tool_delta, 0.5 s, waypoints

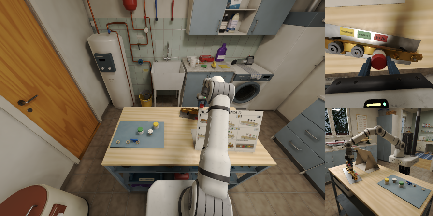R 344 625 723, 0 100 1, -100 0 -2, 41. Base. Head 0 42. Camera 753, 0 67 74, 100 0 0

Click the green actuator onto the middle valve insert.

R500501490500500500511 B500500500
